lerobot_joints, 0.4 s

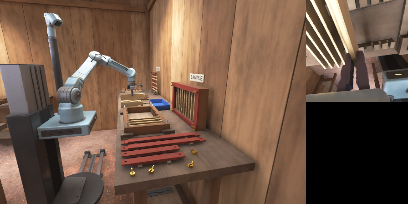R joints -70 49 -58 96 27 73 157, 499 310 140, 0 1 -100, 1 -100 -1, 6. Torso joints 498. Base. Camera 405 -1053 391, 20 95 -23, 98 -21 0
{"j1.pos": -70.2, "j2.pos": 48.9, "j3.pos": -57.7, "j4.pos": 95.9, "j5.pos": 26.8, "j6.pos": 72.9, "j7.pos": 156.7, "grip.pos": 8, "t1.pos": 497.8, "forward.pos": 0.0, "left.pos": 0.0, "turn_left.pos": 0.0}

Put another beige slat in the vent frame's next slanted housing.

{"j1.pos": -60.3, "j2.pos": 40.9, "j3.pos": -55.2, "j4.pos": 106.6, "j5.pos": 32.3, "j6.pos": 67.5, "j7.pos": 142.2, "grip.pos": 0, "t1.pos": 497.7, "forward.pos": 0.0, "left.pos": 0.0, "turn_left.pos": 0.0}
